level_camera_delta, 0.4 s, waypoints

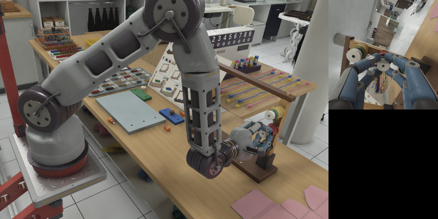R 348 462 678, 81 2 59, 21 93 -31, 5, tips 19 -11 146, 18 10 146, -18 10 146, -18 -10 146. Base. Camera 648, 4 51 86, 100 -8 0

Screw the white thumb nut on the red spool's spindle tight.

R500500500500500500511t500496501i500506500m500505501r500494501 B500500500
